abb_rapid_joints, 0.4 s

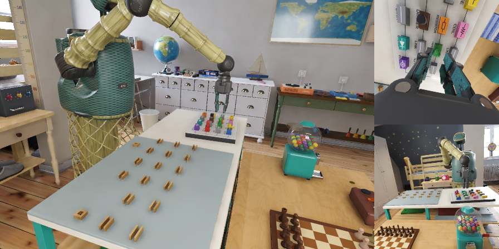R joints 128 -12 42 80 -31 -56 124, 735 241 129, 0 0 -100, 93 36 0, 28. Torso joints 524. Base. Camera 1306 -755 441, -59 73 -34, 77 64 5
MoveAbsJ [128.4,-12.1,42.0,80.3,-31.1,-56.3,123.8], vmax, fine, tool0;
g_MoveTo 27.8;
Set_torso [523.7];
Set_base [0.0,0.0,0.0];

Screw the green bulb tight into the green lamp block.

MoveAbsJ [135.1,-6.1,46.7,88.5,-33.0,-58.7,115.6], vmax, fine, tool0;
g_MoveTo 59.8;
